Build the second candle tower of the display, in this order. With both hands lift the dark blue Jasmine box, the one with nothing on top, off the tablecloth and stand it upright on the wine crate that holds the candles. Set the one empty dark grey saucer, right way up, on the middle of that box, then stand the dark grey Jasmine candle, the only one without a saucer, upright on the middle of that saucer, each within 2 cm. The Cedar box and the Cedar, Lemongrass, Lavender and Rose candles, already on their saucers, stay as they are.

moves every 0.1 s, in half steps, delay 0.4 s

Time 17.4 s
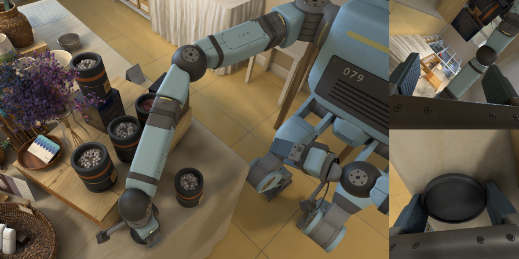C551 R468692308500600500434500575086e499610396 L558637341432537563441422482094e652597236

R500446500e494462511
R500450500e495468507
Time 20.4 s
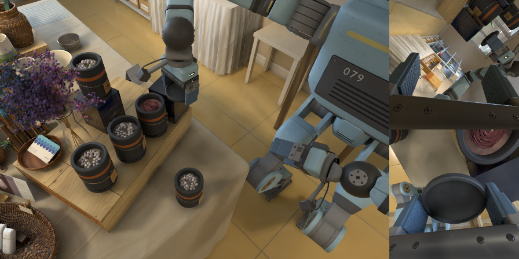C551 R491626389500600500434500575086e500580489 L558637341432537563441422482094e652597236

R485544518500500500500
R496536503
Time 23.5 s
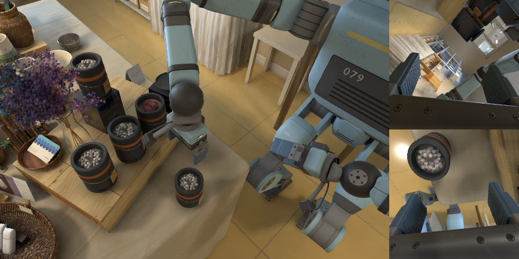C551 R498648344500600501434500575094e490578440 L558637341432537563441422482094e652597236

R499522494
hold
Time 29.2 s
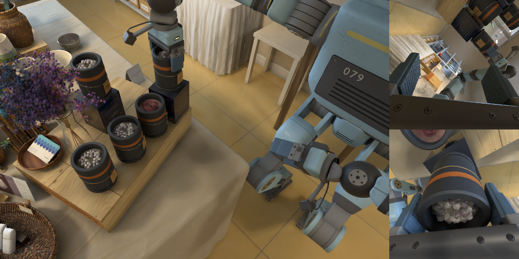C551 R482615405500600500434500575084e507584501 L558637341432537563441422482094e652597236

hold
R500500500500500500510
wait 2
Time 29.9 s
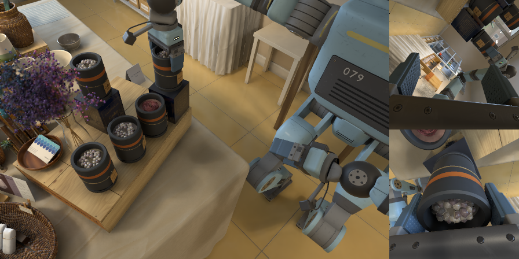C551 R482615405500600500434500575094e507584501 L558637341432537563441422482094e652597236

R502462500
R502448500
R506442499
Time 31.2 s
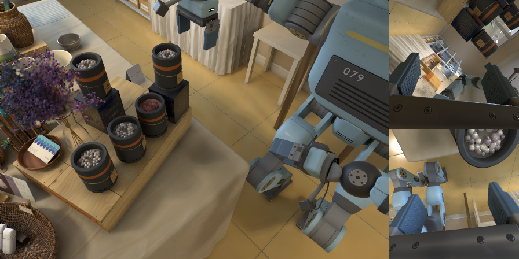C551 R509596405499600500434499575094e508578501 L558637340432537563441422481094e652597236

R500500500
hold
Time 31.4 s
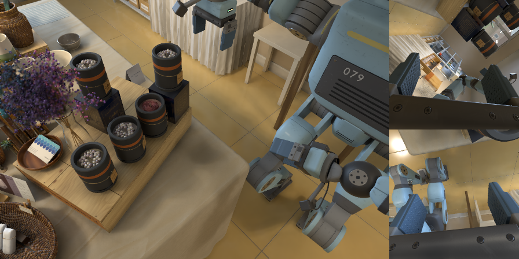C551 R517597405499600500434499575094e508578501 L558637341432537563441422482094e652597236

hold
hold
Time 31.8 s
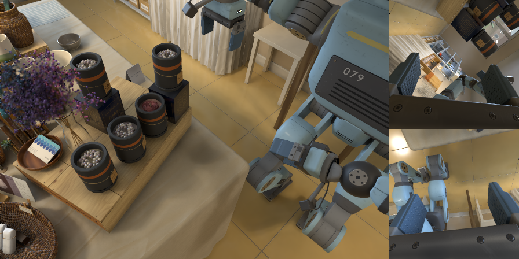C551 R520597405500600500434500575094e508578501 L558637341432537563441422482094e652597236

hold
hold
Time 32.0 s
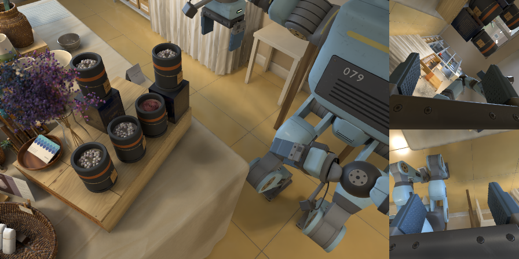C551 R520597405500600500434500575094e508578501 L558637341432537563441422482094e652597236

hold
hold
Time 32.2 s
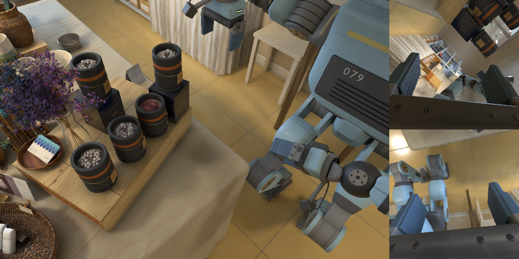C551 R520597405500600500434500575094e508578501 L558637341432537563441422482094e652597236

hold
hold
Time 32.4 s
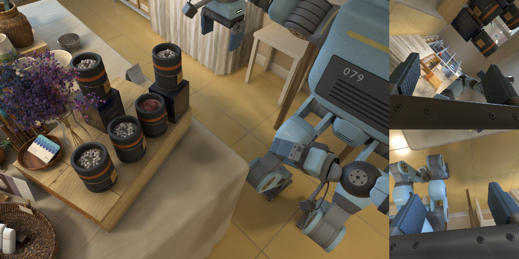C551 R520597405500600500434500575094e508578501 L558637341432537563441422482094e652597236

hold
hold
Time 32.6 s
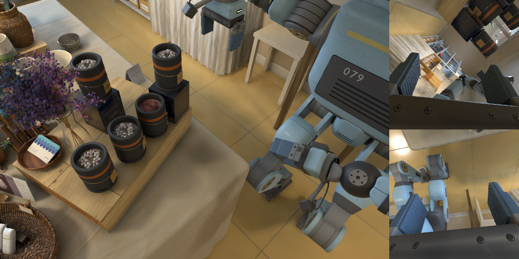C551 R520597405500600500434500575094e508578501 L558637341432537563441422482094e652597236

done
